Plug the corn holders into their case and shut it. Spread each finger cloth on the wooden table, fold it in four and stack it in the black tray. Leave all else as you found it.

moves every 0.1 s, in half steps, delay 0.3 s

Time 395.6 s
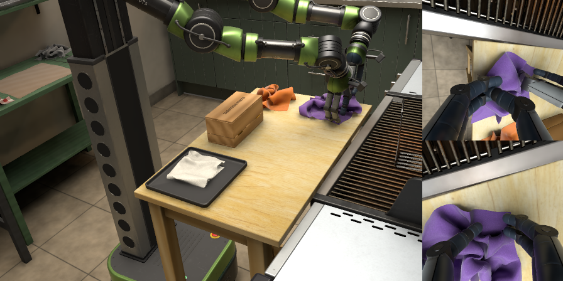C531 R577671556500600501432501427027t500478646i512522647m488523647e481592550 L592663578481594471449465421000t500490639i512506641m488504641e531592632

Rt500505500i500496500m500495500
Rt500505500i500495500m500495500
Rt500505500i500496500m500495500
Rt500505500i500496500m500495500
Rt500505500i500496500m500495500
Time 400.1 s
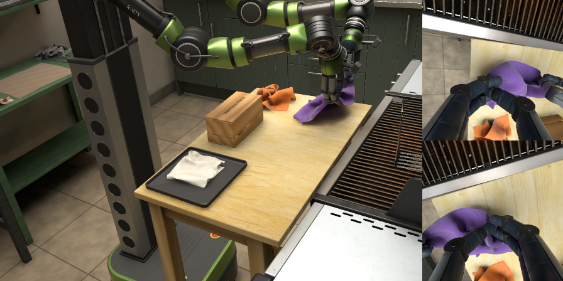C531 R572653551507600503432507427000t500496645i512504646m488505647e470605548 L589651577490597477450475417000t500490639i512506641m488504641e521603632

R458430468497502490500 L465438476501494489500
R455426466497500490500 L464438474501496489500
R455426466495500491500 L462436475501496489500
R455428466495500491500 L462436473501496489500
R453430467495500491500 L457434472500496487500
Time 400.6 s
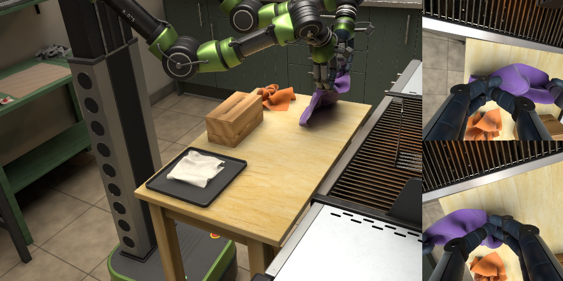C531 R566641546513599502432510428000t500496645i512504646m488505647e464610547 L583639572498598479451480415000t500490639i512506641m488504641e515609631

R449434466495502491500 L451434472500496487500
R441438467495502491500 L440436471500496487500
R434444467495502491500 L434440471498494488500
R428452467493500492500 L427448471498496486500
R425458470493500492500 L424458472496496487500
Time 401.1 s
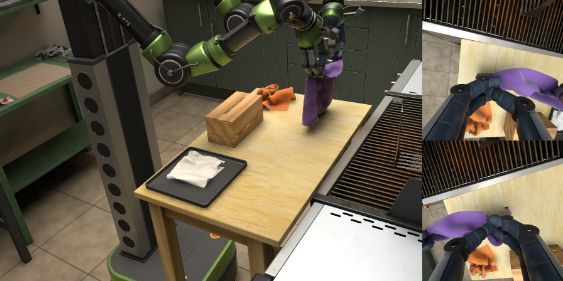C531 R556625538521598498432513428000t500496645i512504646m488505647e457614544 L574625566508597479452485413000t500490639i512506641m488504641e508612628

R421466471493500492500 L420464476496496489500
R419472472493502492500 L419472476495496491500
R417476472491502492500 L419476478495498491500
R415478473491502492500 L419478478494498489500
R415478473491500492500 L420478480494498489500
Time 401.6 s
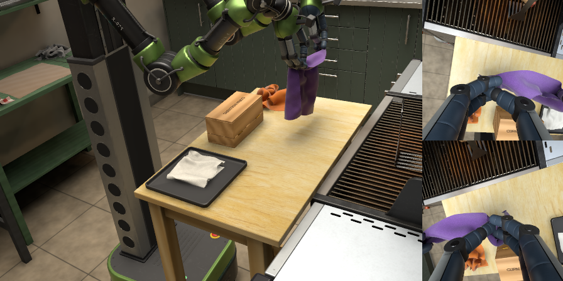C531 R543616532527596494433514427000t500496645i512504646m488505647e451618543 L561616561517596478454488412000t500490639i512506641m488504641e501616626

R415478473491500492500 L420478480494496489500
R415478473491500492500 L422478479495498491500
R418478474493502492500 L424478479495498491500
R425480478494502494500 L433480482496498493500
R439484482494502496500 L443484485496498493500
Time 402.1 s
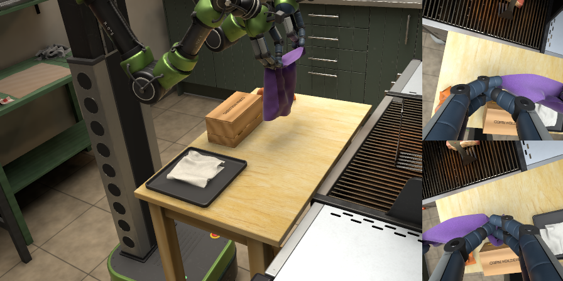C531 R524611525534593487433514427000t500496645i512504646m488505647e438624543 L544611556525593474455488412000t500490639i512506641m488504641e489621626

R461490490 L463490491
hold
L494498502
hold
hold
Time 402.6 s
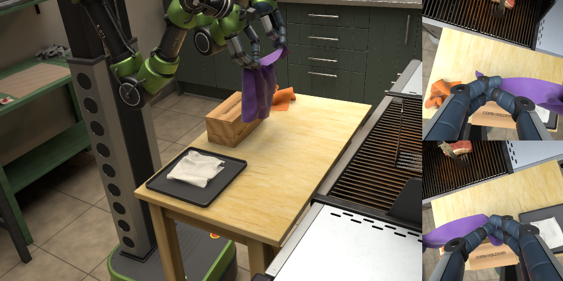C531 R512607521538591483433514427000t500496645i512504646m488505647e431626543 L532607552530591472455488411000t500490639i512506641m488504641e484623626

Lt500511505i500493504m500493504
hold
Lt500508504i500495503m500496503
L499500503t500504501i500497501m500497502
R499500504 Lt500506502i500495502m500495503
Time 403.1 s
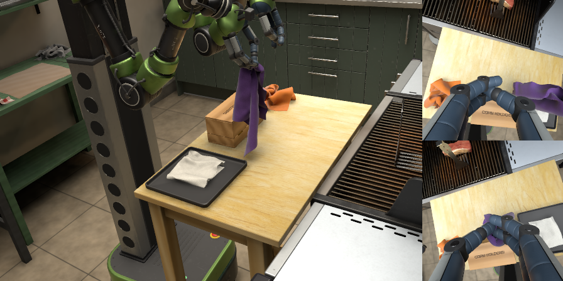C531 R512608521537591483433514427000t500496645i512504646m488505647e431626543 L532607552530591472455488411000t500492640i512505642m488503642e484623626

Lt500508503i500493503m500493503
Lt500508503
L499498503t500510504i500491505m500491505
R498498501
Lm500490505
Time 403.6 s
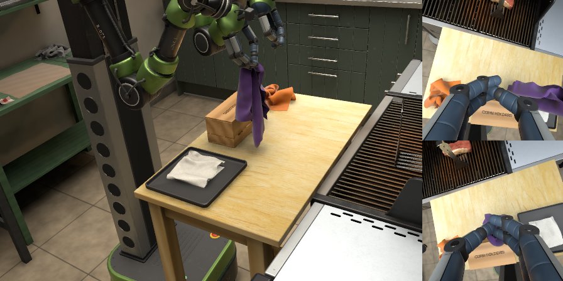C531 R512608521537591483433514427000t500496645i512504646m488505647e431626543 L532608552530591472455488411000t500495640i512504643m488503642e484623626

Lt500510504i500490505m500489505
Lt500510503i500489505
Lm500488505
Lm500488505
Lt500509503i500489505
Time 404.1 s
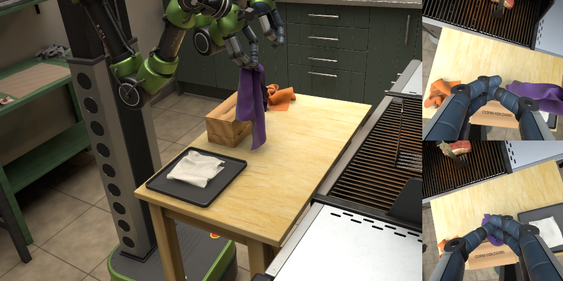C531 R512608521537591483433514427000t500496645i512504646m488505647e431626543 L532607552530591472455488411000t500496640i512505643m488504642e484623626

hold
Lt500509503
Lt500510503i500488506m500487506
hold
Lt500510503
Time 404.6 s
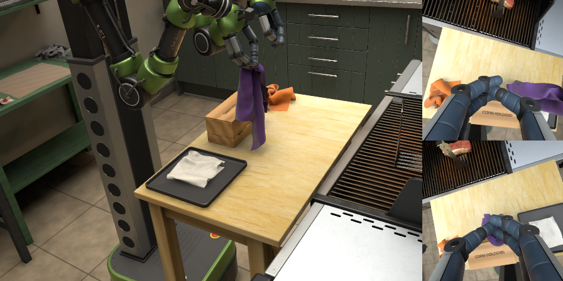C531 R512608521537591483433514427000t500496645i512504646m488505647e431626543 L532607552530591472455488411000t500497639i512506642m488505642e484623626

hold
hold
Lt500510503
hold
hold
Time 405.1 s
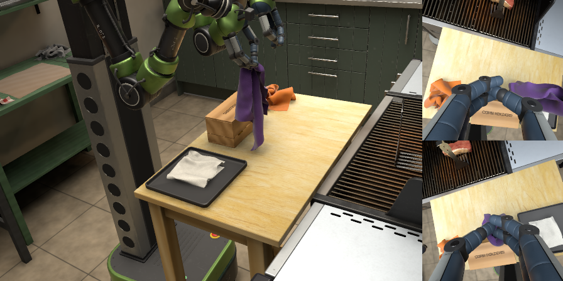C531 R512608521537591483433514427000t500496645i512504646m488505647e431626543 L532607552530591472455488411000t500498639i512507642m488506641e484623626

L501504497504498505500t500512503i500484507m500484507
L506512494506498511500t500521504i500475508m500475508
L510522486511496520500t500532504i500465508m500470508
L515530480513496527500t500536504i500465508m500463509
L520534477514496531500m500464509
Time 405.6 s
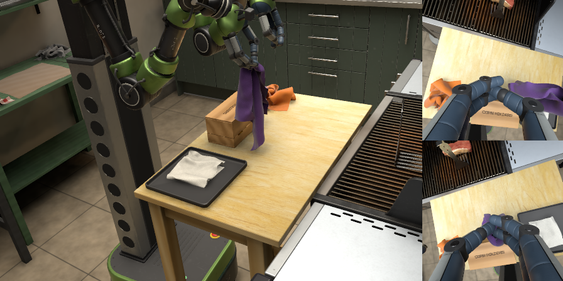C531 R512608521537591483433514427000t500496645i512504646m488505647e431626543 L532608552530591473455488411000t500499638i512508641m488507641e484623626

L522538476516494535500t500515502i500479503m500482502
L521540474516494537500t500503502i500490500m500493500
L521542474518494536500t500499502i500495499m500498499
R497498503 L521542474518494536500t500497501i500499499
L521542474518494536500t500497501i500501499m500501499
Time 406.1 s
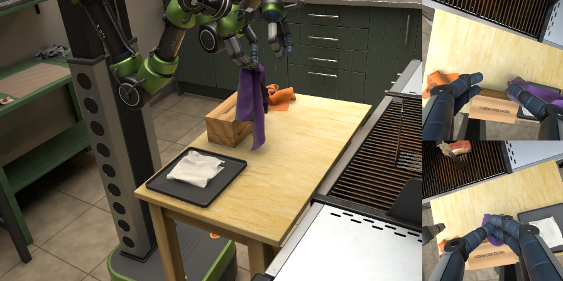C531 R512608521537591483433514427000t500496645i512504646m488505647e431626543 L536615547510598483461488409046t500535642i512472649m488471649e492618619

L517544474516494537500
L510546473516494535500
L502548474516494535500t500499501
L494548475516494535500t500499501m500501500
L486550475516494535500
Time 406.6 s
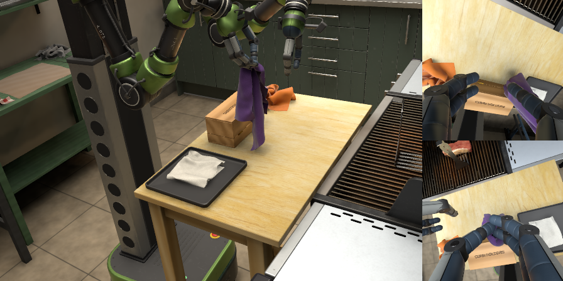C531 R511608521537591483433514427000t500496645i512504646m488505647e431626543 L539623542487599495467491406044t500532644i512471647m488471647e498612614

L480550477515496533500t500499500m500501499
L476546478514496529500t500499500i500501499
L476544478513496527500
L475544481513496527500
L477542482513494525500
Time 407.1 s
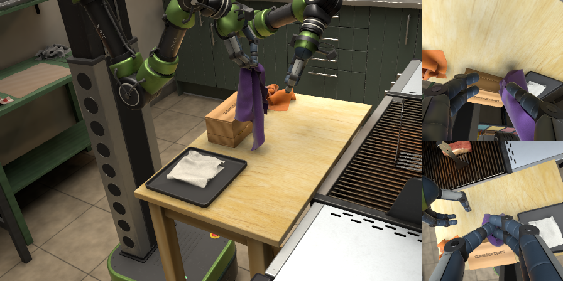C531 R511608521537591483433514427000t500496645i512504646m488505647e431626543 L538634537462592506473495404042t500530645i512471647m488472647e504606609

L480536483509496522500
L484528489508496518500
L487518494
hold
L496502501
